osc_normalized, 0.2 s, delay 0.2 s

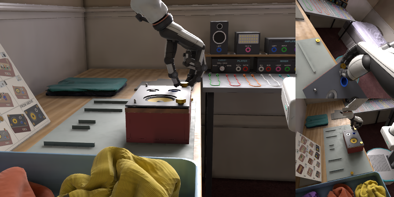R 486 -130 136, 1 2 -100, -80 -59 -1, 24, tips 21 43 176, 34 89 177, 8 89 177, -14 59 84, -31 58 74. Base. Camera 257 999 347, 29 -93 -23, -96 -29 -2

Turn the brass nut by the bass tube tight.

[-0.007, -0.001, 0.006, -0.007, 0.005, 0.651, 0.61, 0.005, -0.005, 0.006, 0.000, 0.004, 0.007, 0.000, 0.006, 0.006, -0.006, 0.006, 0.018, 0.006, -0.014, 0.021, 0.000, 0.000, 0.000]
